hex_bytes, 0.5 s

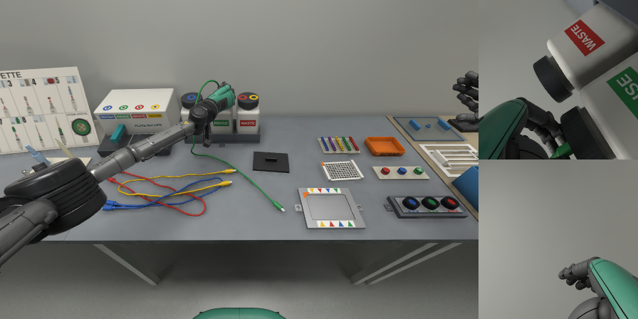R 454 202 360, -86 -8 50, 50 -29 82, 96, tips 15 -12 123, 21 106 124, 4 106 125, -13 107 122, -28 104 102. L -73 357 668, -29 8 95, -96 1 -29, 8, tips 15 -37 123, 23 -63 126, 5 -59 125, -10 -41 59, -22 -41 54. Base. Head 0 43. Camera 566, 0 73 68, 100 0 0

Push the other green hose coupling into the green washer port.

8008008008008008000008008008008008008008008008008008008008008008007BC7DE7EA800800800C4280185380D8037D87FD7FF7C880A8027F282B80B812827800800800800800
